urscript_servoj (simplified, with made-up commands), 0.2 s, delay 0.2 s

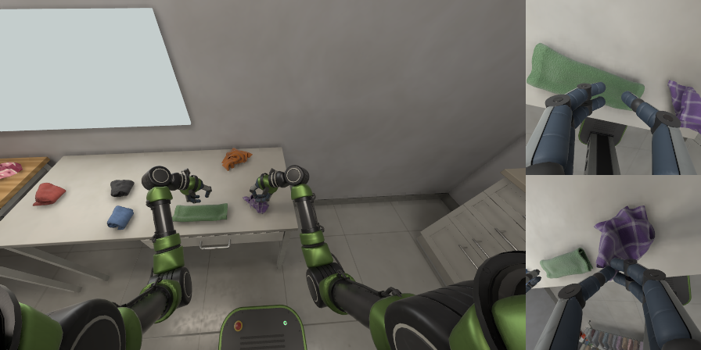R joints -9 15 103 54 -83 126, 570 -2 928, 10 36 -93, -25 -89 -38, 0, tips 0 -6 145, 12 5 147, -12 6 146. L joints 15 16 104 50 -102 108, 588 246 923, 20 -10 -97, 27 -95 15, 22, tips 0 20 146, 12 -19 146, -12 -18 146. Torso joints 597. Base. Head -3 49. Camera 112 -3 1600, 66 -3 -75, -5 -100 0
right: servoj([-0.1642, 0.2572, 1.7927, 0.9373, -1.4537, 2.1939])
right: rq_move(255)
right: set_thumb([0.000, -0.006, 0.145])
right: set_index([0.012, 0.005, 0.147])
right: set_middle([-0.012, 0.006, 0.146])
left: servoj([0.2541, 0.2850, 1.8189, 0.8696, -1.7766, 1.8804])
left: rq_move(211)
left: set_thumb([0.000, 0.020, 0.146])
left: set_index([0.012, -0.019, 0.146])
left: set_middle([-0.012, -0.018, 0.146])
set_torso([0.597])
set_base([0.000, 0.000, 0.0000])
set_head([-0.0494, 0.8492])

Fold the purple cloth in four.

right: servoj([-0.1648, 0.2576, 1.7924, 0.9365, -1.4538, 2.1946])
right: rq_move(254)
right: set_thumb([0.000, 0.006, 0.139])
right: set_index([0.012, -0.006, 0.142])
right: set_middle([-0.012, -0.003, 0.142])
left: rq_move(210)
left: set_thumb([0.000, 0.020, 0.145])
left: set_index([0.012, -0.020, 0.146])
set_head([-0.0513, 0.8511])
